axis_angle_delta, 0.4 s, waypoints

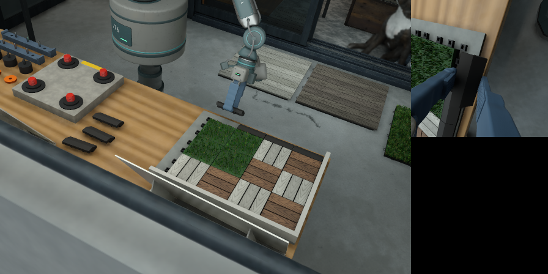R 155 660 49, 40 12 -91, -87 -28 -42, 42. Base. Camera 1047 1315 919, -55 -47 -68, -71 70 8

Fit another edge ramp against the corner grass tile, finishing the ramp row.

position: 2.2 0.7 -0.9; gripper: 3.2
base: 0.0 0.0 0.0
